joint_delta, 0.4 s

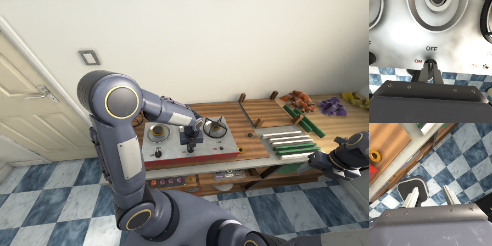R joints -8 12 -37 101 -12 61 -13, 384 -409 1024, 0 0 -100, -17 -99 0, 64. L joints -34 27 -16 116 -16 46 57, 381 105 959, 0 -1 -100, 43 -90 1, 11. Torso joints 535. Base. Head 19 48. Camera 47 25 1546, 63 22 -75, 33 -95 0

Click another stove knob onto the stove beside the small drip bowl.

L507518498508498472500489 B500500500 E499500
